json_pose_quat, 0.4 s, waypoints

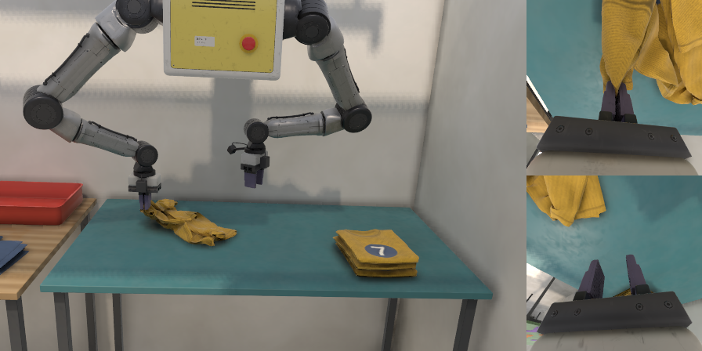R 174 -103 189, 0 0 -100, 87 -48 0, 37. L 155 252 105, 0 -1 -100, -7 -100 1, 4. Base. Camera -1334 -50 668, 96 -5 -29, -4 -100 5
{"right": {"position": [0.174, -0.103, 0.189], "rotation": [0.001, 0.862, 0.508, -0.002], "gripper": 0.037}, "left": {"position": [0.155, 0.252, 0.105], "rotation": [0.003, 0.999, -0.035, 0.000], "gripper": 0.004}, "base": [0.000, 0.000, 0.000]}

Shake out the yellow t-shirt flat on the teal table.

{"right": {"position": [0.183, -0.033, 0.170], "rotation": [0.002, 0.901, 0.433, -0.004]}, "left": {"position": [0.173, 0.292, 0.098], "rotation": [0.002, 0.989, -0.151, -0.001], "gripper": 0.000}}
